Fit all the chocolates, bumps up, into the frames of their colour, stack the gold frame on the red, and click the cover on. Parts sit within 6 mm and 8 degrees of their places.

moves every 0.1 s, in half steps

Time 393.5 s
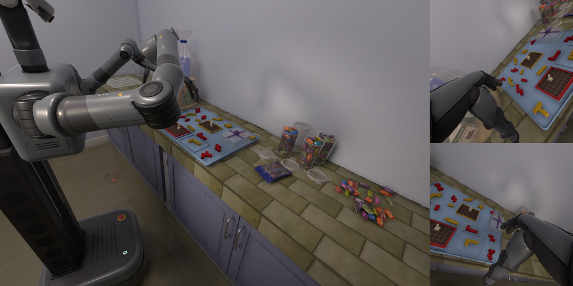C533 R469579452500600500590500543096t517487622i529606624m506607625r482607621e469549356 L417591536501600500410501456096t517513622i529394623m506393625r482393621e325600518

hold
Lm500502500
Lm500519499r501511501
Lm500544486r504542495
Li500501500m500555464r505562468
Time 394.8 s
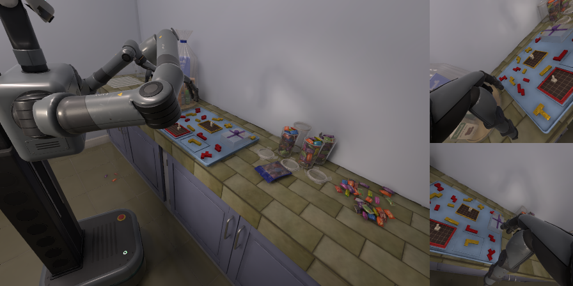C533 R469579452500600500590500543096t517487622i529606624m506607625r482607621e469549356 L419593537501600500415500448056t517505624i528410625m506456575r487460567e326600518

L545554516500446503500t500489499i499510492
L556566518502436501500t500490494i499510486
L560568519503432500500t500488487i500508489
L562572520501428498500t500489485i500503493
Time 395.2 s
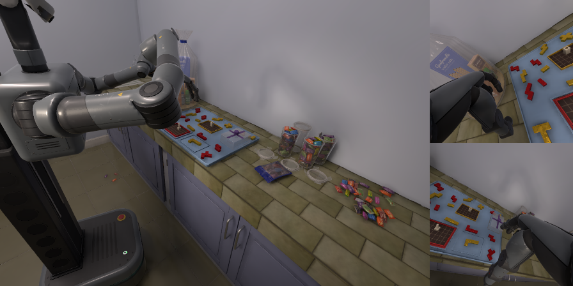C533 R469579452500600500590500543096t517487622i529606624m506607625r482607621e469548356 L432607541500600500449500414034t517489615i527422611m506456575r487460567e334597522

L562574520501428498500t500493495i500502499
L563582519502428501500t500489501i499512495m500501498r500500497
L561590518502430501500t500500499i500501500m500501500r500500499
L554594514503438500500t501492494i500506497m500500499r500500499
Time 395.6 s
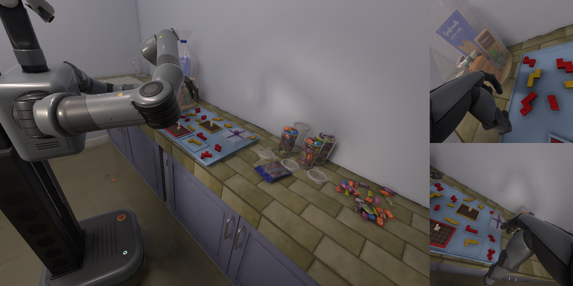C533 R469579452500600500590500543096t517487622i529606624m506607625r482607621e469548356 L444623545499600499495499400022t517481612i526429608m506457574r487460565e355603520

L543594512503452500500t500504496i501494501m500500501r500500502
L527580507501468498500
L510560503501486498500r500500501
L503536500
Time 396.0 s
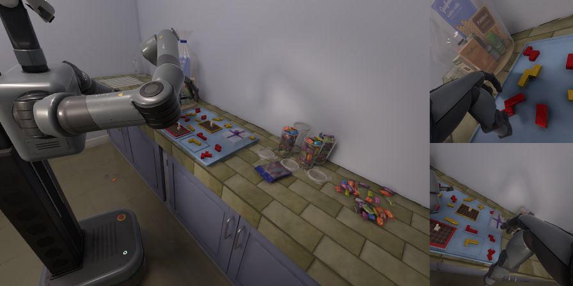C533 R469579452500600500590500543096t517487622i529606624m506607625r482607621e469548356 L450640547499600500521500402027t517484608i527423609m506457574r487460567e366609514

hold
L498502499
hold
hold
L501502498500498500500
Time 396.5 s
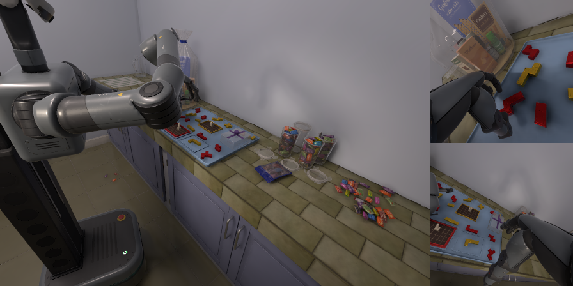C533 R469579452500600500590500543096t517487622i529606624m506607625r482607621e469549356 L450642547500600500520500402028t517485608i527423609m506457575r487460567e365609514

L504506498
L507508498
L505508496
L502510497
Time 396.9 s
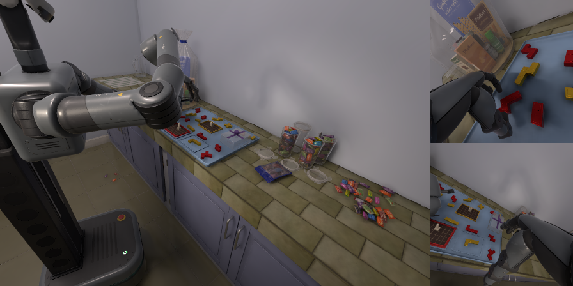C533 R469579452500600500590500543096t517487622i529606624m506607625r482607621e469549356 L451644546500600500521500402028t517485608i527423609m506457575r487460567e367610513

L500510500e498498503
L500510500
L500510500
L500512500
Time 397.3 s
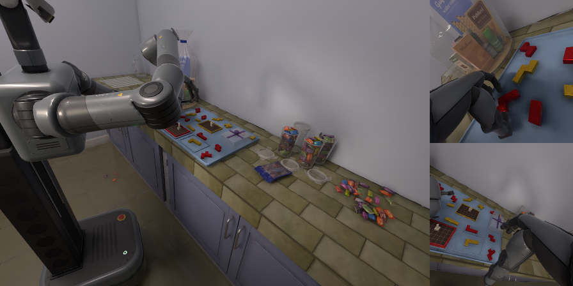C533 R469579452500600500590500543096t517487622i529606624m506607625r482607621e469549356 L451646546500600500521500402028t517485608i527423609m506457575r487460567e366610513

L500510500
L500508500
L500506500
L498506499
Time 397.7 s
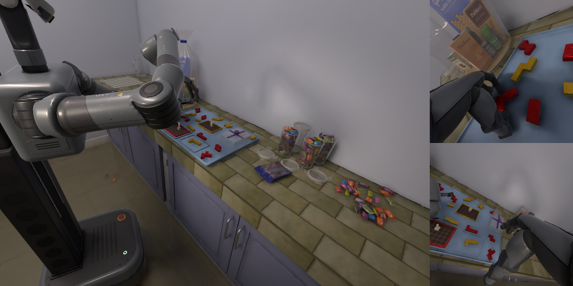C533 R469579452500600500590500543096t517487622i529606624m506607625r482607621e469549356 L452648546500600500521500402028t517485608i527423609m506457575r487460567e366610513

L498506499
L500500500
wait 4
Lt500501500
Lt500499500i500502500
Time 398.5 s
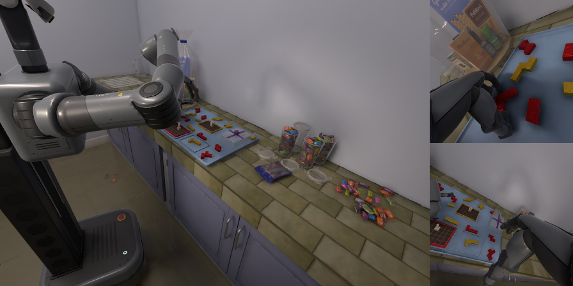C533 R469579452500600500590500543096t517487622i529606624m506607625r482607621e469549356 L452648546500600500521500402029t517485608i527423609m506457575r487460567e366610513

L500494500t500498500
L500486500t500495499i500504499m500500498r500500498
L500486500t500493499i499506498m500500497r500500497
Lt500499500i500501500m500500501r500500501
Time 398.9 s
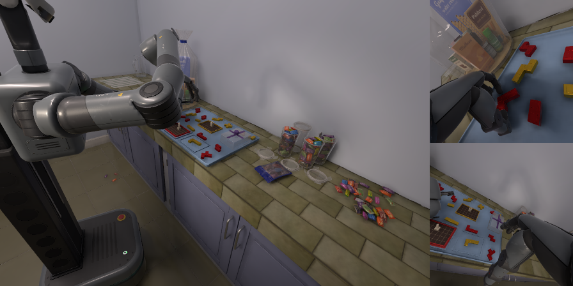C533 R469579452500600500590500543096t517487622i529606624m506607625r482607621e469549356 L452646546500600500521500402022t517480607i526427608m506456573r487460565e366610513

Lt500498500i500504501r500500502
Lt500498500i500504501
Lt500497500
Lt500497500i500505500
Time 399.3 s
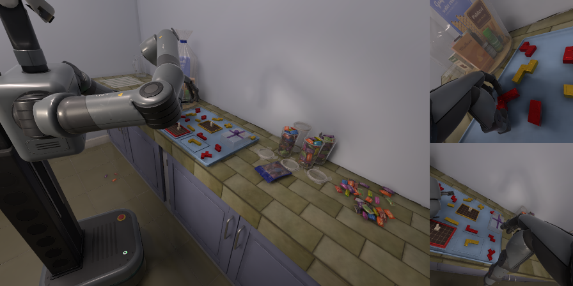C533 R469579452500600500590500543096t517487622i529606624m506607625r482607621e469549356 L452646546500600500521500402018t517478607i526431609m506457575r487460567e366610513

Lt501500500i500501500
Lt501498499i500503498m500500498r500500498
Lt500497499m500500497r500500497
Lt500496499i500504499m500500497r500500497
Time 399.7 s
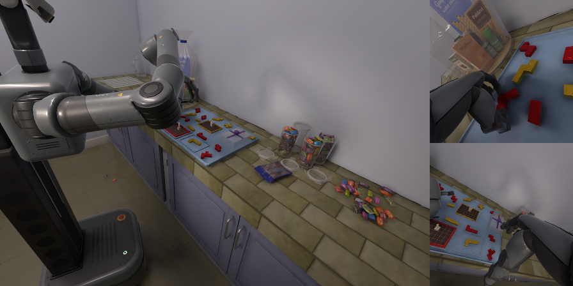C533 R469579452500600500590500543096t517487622i529606624m506607625r482607621e469549356 L452646546500600500521500402017t518477607i526431608m506456573r487460565e366610513

Lm500500497r500500497
Lm500500497r500500497
Lm500500497
hold
hold
